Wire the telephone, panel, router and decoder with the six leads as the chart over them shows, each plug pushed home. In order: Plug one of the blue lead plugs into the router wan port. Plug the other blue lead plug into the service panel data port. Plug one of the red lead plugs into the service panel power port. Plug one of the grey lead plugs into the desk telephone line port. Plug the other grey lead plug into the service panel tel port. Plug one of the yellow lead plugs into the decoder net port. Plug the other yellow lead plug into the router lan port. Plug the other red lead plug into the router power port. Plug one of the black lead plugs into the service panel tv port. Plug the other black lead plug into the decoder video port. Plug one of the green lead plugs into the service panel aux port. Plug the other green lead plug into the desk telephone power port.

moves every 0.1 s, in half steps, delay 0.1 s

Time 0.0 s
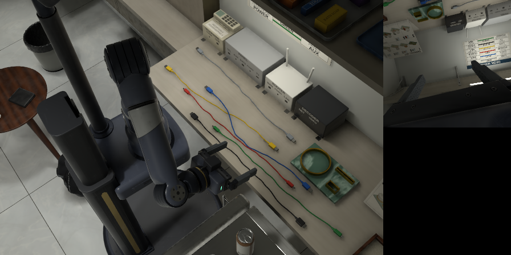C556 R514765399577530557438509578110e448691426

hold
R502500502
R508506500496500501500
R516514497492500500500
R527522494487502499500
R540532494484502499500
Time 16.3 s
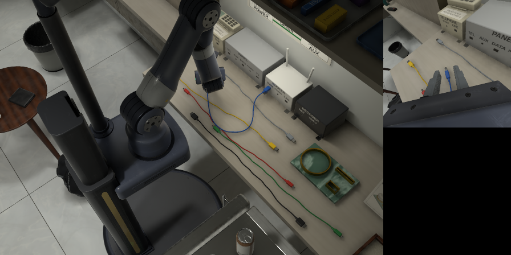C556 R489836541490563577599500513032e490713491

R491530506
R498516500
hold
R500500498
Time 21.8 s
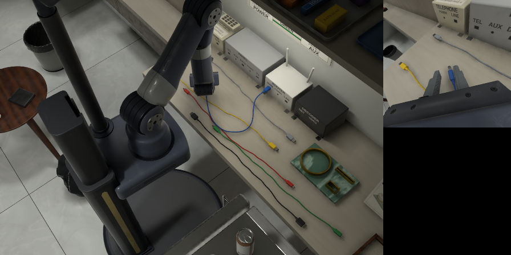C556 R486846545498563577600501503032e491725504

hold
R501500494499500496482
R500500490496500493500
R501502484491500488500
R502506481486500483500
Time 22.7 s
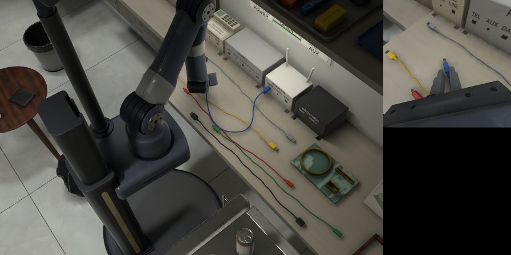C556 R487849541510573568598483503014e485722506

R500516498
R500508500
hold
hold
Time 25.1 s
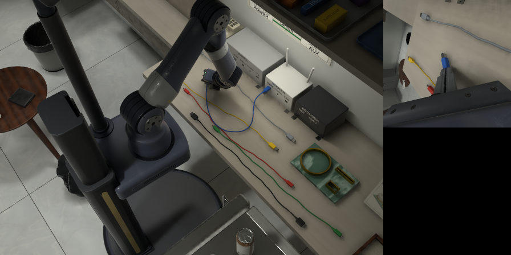C556 R488852540457575551585552495002e497726498

R500498498491508535500
R500498498493508534500
R500498498493508534500
R500496498493508532500
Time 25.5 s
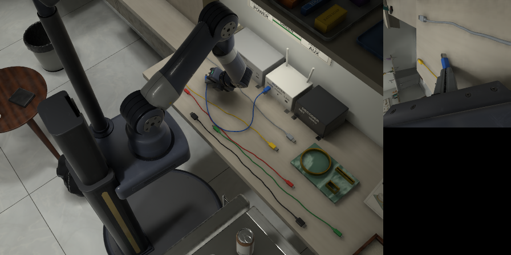C556 R488852540442565549568572487002e503732497

R500496498492508530500
R500498500493506526500
R500500500496504517500
R500498498
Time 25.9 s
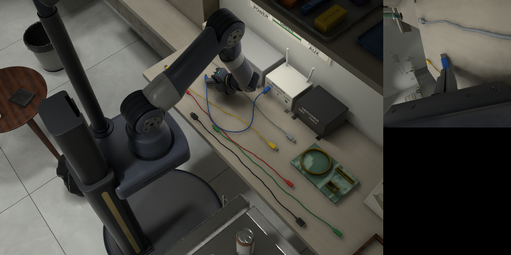C556 R488851540431553549550584479002e508739497

R497498497500502502500
R500498498
hold
hold
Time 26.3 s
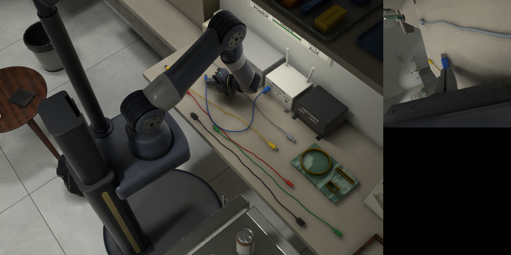C556 R488851540430551550546586478002e508740497

hold
R498498498500500500511
hold
hold
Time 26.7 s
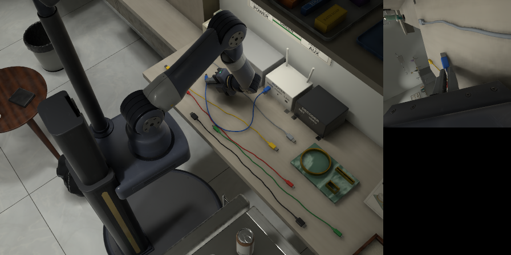C556 R488851540430551550546586478010e508740497

R500500498
R500500498500498498500
R504500499502498491500
R508498500503496485500
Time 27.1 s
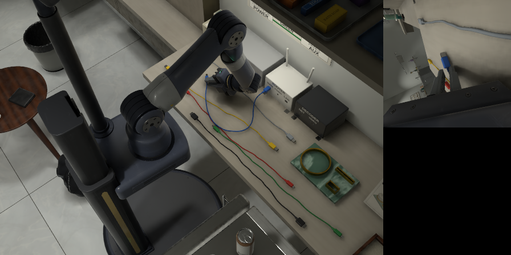C556 R488851540430552549548585478013e508740497

R510496498506494478500
R508494498509492474500
R506490499508496478500
R502488500509500486500
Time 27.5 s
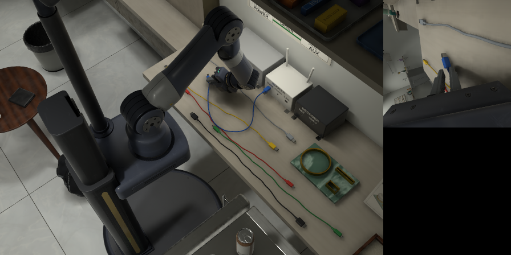C556 R490851540437560549562577484013e506735497

R502488502514500487500
R502488502519500482512
R500488502523502475500
R501486504525502472500
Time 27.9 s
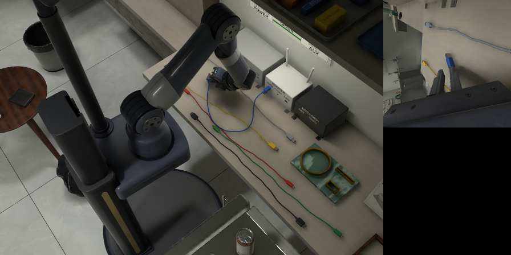C556 R491848541445562556571570492019e504731495

R501486504524502470500
R498488502522502469500
R495490503519502465500
R493492504517502466500
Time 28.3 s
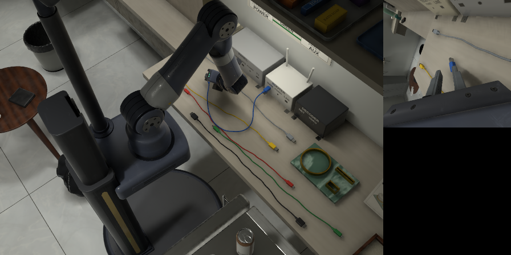C556 R491846542460562568585553502025e502727493

R493494504515502464500
R493498504512500463500
R491498504510500463500
R491498504509502465500
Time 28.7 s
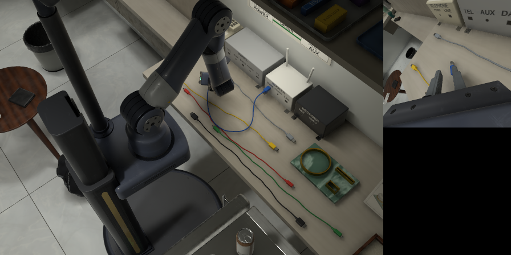C556 R489845543478563575596527505025e498724495

R493498504507502466500
R492498502504500471500
R492498502502500479500
R494498499501502487500
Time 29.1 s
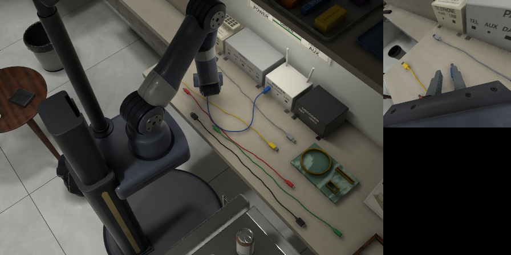C556 R488845544494563577600504505025e494723500

R496498499
hold
hold
R502500498498500502489
R505504493495502505500
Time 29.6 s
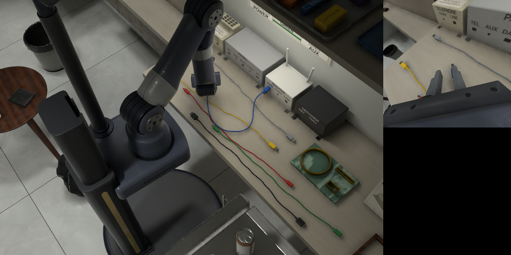C556 R487845544497563578600500504025e492723501

R510508490490504510500
R512510487485506517500
R511516485480510523500
R507522486478510523500
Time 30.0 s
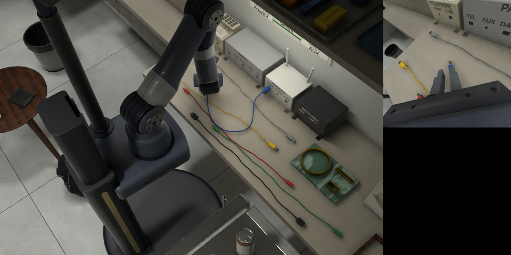C556 R489847542494568573600508501014e493722499

R504526491485506516500
R501526496491504508500
R500518498
R500508498
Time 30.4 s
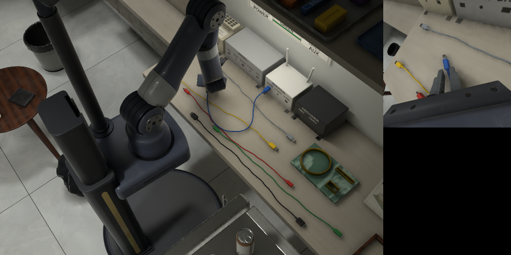C556 R490852541488575566598520494014e494724500

R500502498500500500500
hold
hold
R500498498500500500486
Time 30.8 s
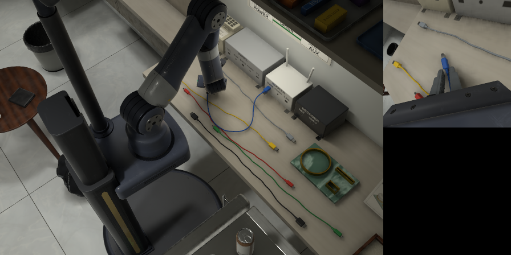C556 R490853541488575565598521494014e494725500

hold
hold
hold
hold
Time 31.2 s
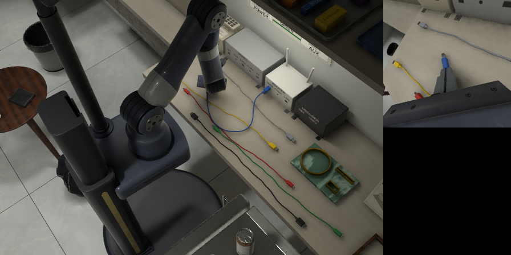C556 R490853541488575565598521494002e494724500

R500496500499500496500
R500494500497500488500
R495488503495496478500
R491484508492494471500
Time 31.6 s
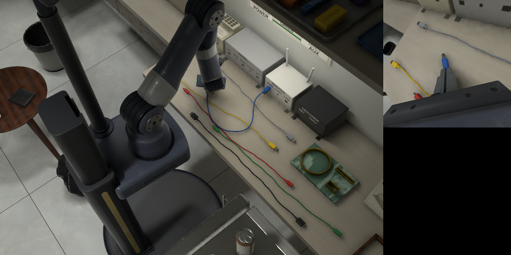C556 R490852541493576564599515494002e493723501

R485482516491488469500
R480484523493482469500
R478486531496478470500
R475488536496476470500
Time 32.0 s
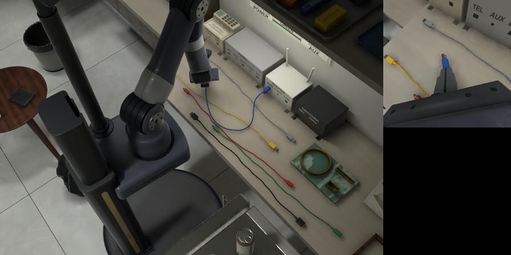C556 R486849545505580560600491504002e482718505

R473488536498476472500
R471490537500474471500
R473492536500472471500
R473494536500472471500
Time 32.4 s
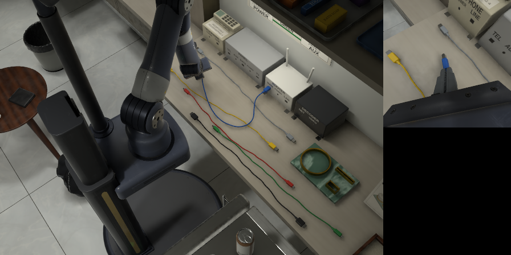C556 R481847554511580560593471522002e471716510

R473496536502472473500
R473498535504474472500
R475498534506474472500
R475498536506472472500
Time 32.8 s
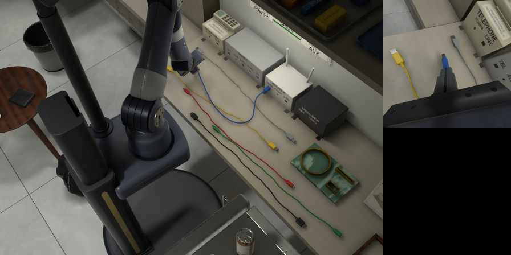C556 R475847562515576564578452539002e464718515

R475502534507472474500
R475504534509472476500
R476504532511474475500
R480506529511474473500
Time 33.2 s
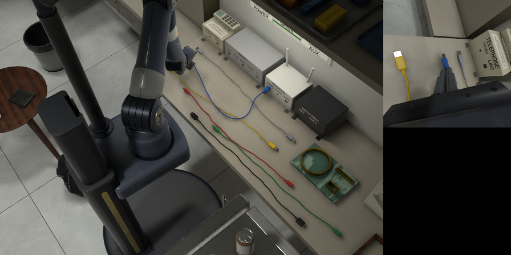C556 R469847570515569571558436550002e459722520

R482508522512478471500
R487510517514480470500
R493510508514486470500
R498510500513490473500
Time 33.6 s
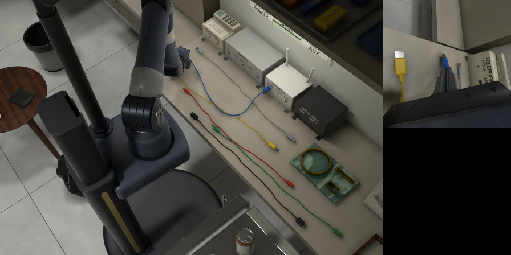C556 R466850574517559579534421551002e456729526

R500506498510494481500
R500504498508498490500
R500502498503498495500
hold
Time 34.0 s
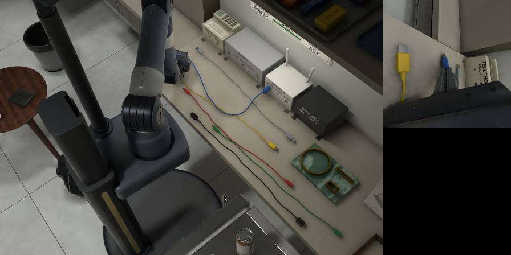C556 R466851574521551583522414547002e454736531

R502498498500500500500
hold
hold
hold
hold
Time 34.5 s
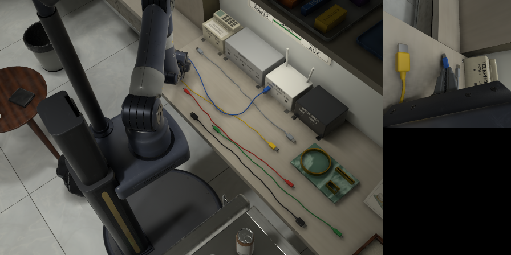C556 R466851574521551583521414547002e455737531

R497500497496502509500
R495498495492506518500
R495496495487508523500
R495496495487506527500
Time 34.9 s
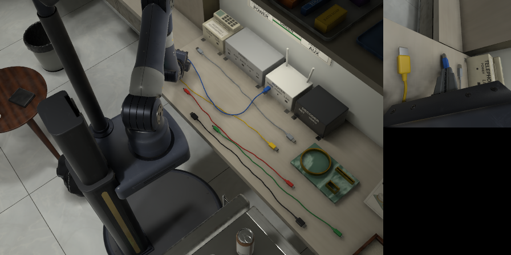C556 R465851574519556581530419550002e455734530

R497492495493504526500
R497486497499500525500
R496484499502498528500
R496486499503498534523
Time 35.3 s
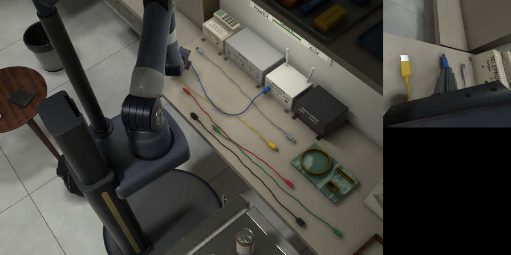C556 R464849574508562578546428552002e458728525

R496486501502498538500
R496486501500496539500
R497488503498496537500
R499488504494498538500
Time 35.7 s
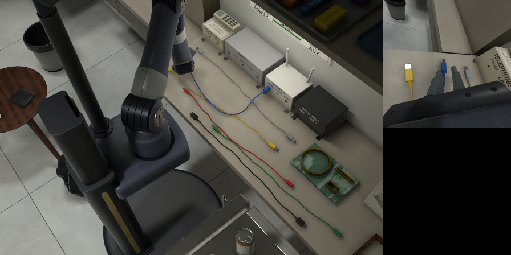C556 R463847574489562578563443553025e466726521

R499490504492498539500
R501492504491498537500
R501494506488498537500
R501494506485496536500
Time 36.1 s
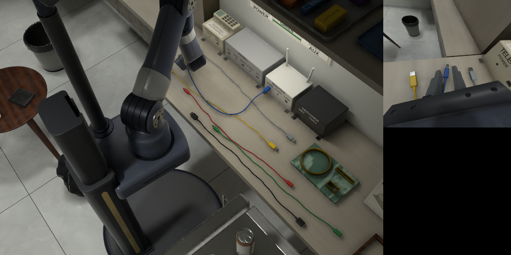C556 R463845576471561574575466557025e472726518

R501496506483496534500
R501498506482498532500
R503496505485498526500
R503496505490498519500
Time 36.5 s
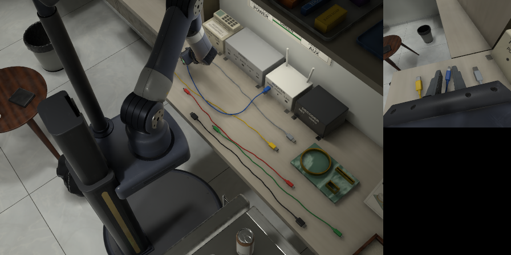C556 R463845577455561565579493561025e477728517

R503496503494500510500
hold
hold
hold
R499500494500502502488
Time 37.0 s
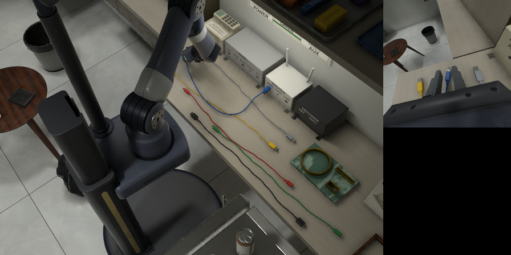C556 R464844578451560563579500562025e479729517

R500504492499506506500
R500506490496514511500
R499506488495520515500
R499508486494524520500
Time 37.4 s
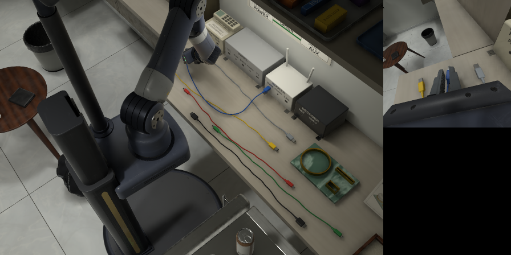C556 R464845577451559564582505557013e479730517

R501512485492526522500
R501514487493528524500
R500516490493528524500
R499520496495518515500
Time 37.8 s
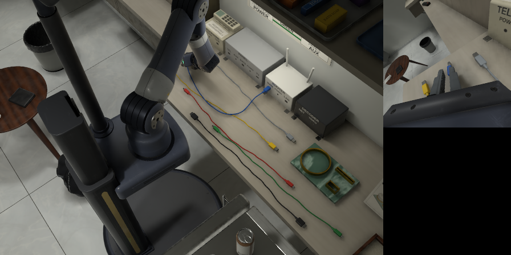C556 R464848575455555571589521540013e481733518

R498522498497510507500
R498516498
R500506498500500502500
hold
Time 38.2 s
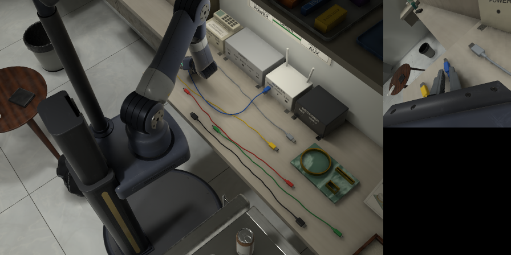C556 R464852574458554573591529531013e482737521

hold
hold
R500500498500500500487
hold
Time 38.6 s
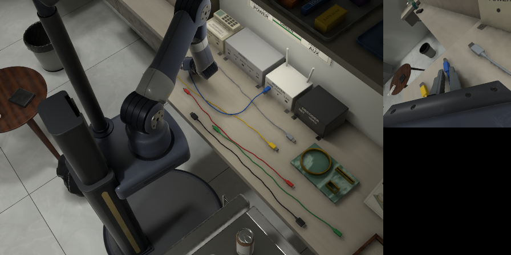C556 R464853574457553573590530531013e482737521

hold
hold
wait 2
R500496498501500494500
R500496498502500489500
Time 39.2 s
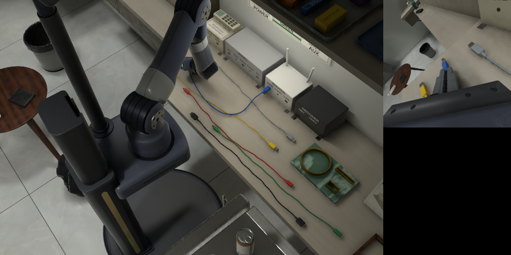C556 R464853574457553573590530531005e482738521

R498494498504500481500
R500492498506500472500
R502488500507500466500
R502490500507500464500
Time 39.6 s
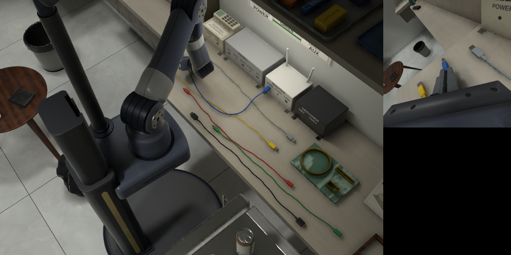C556 R464852575465557575594516532005e479734521

R502492500506500462500
R504492501506500462500
R504494501506500462500
R504496501506500462500
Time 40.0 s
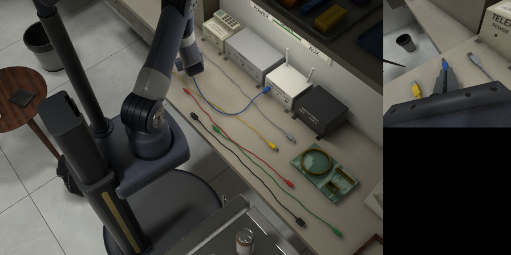C556 R465850575482561577594488532005e472730522

R504498501506500462500
R504498501506498462500
R505498503506498462500
R505500503506498462500
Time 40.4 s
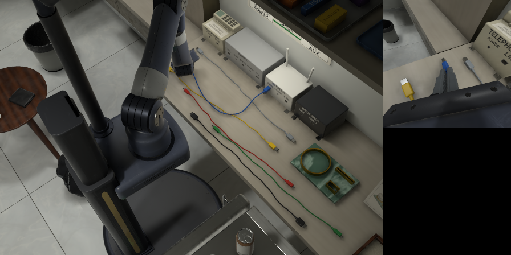C556 R466850576499560580586461531005e465730524

R504502501506496462500
R502504500504496462500
R502504498505496464500
R500502498504496471500
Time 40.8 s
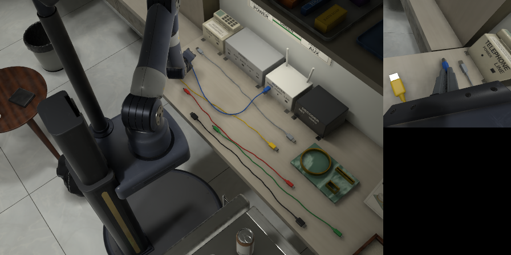C556 R467851576513555582571437531005e459733528

R500502498504496479500
R500500498503498487500
R500500498
hold
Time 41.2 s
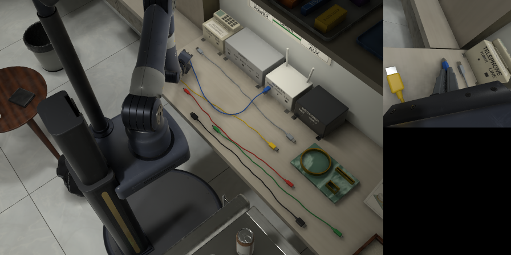C556 R467851576520550584558425531005e456737531

hold
R500500498500500500510
R500500498500500500508
hold
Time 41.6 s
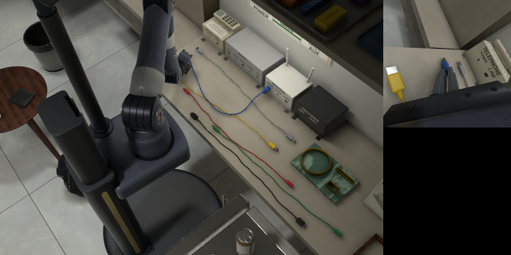C556 R466852576520550584558424531011e455737531

hold
R500498498499500504500
R499498494498502511500
R500496490498504519500
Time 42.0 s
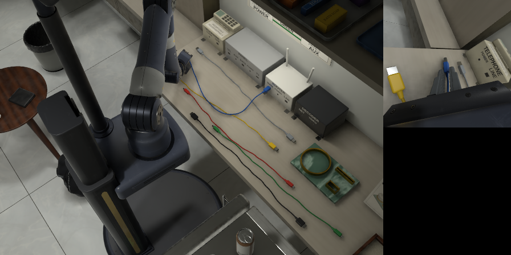C556 R466851576519551584560426531013e456737531

R499496488498504527500
R500492490498504529500
R499488494499502523500
R498486498499502523512
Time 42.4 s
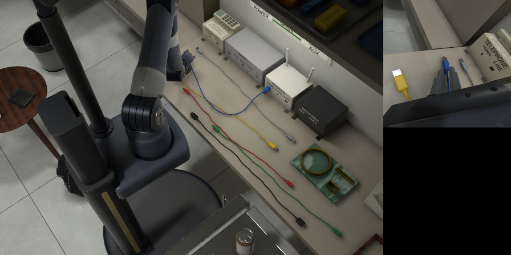C556 R466850574512555583573439530013e459734528

R498484498498504529500
R498482500497504535500
R498482502496504538500
R501486504494504538500
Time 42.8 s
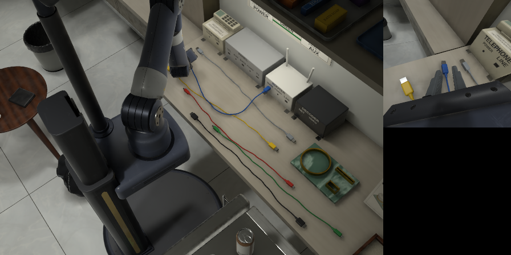C556 R466847575501558581586458529025e463729524

R502488508494504538500
R504492509491504537500
R504494509490502537500
R506494509490502531500
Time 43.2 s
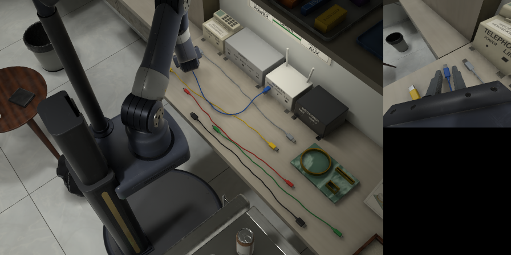C556 R466845577486561578595485528025e468726520

R506496509492502520500
R504496507494502511500
hold
R502498500500500502500
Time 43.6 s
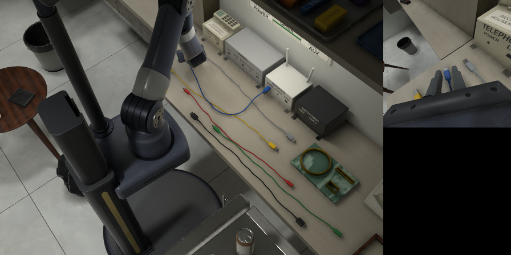C556 R467845579479563575596500527025e471725518

hold
hold
R496502501
R492510502500498500500
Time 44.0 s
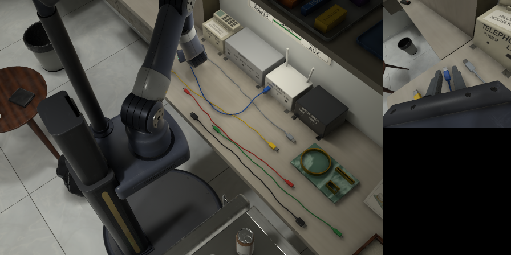C556 R467845579478563575596500528025e472725518

R489522504500492500500
R489530504500490500500
R493532504
R496526499
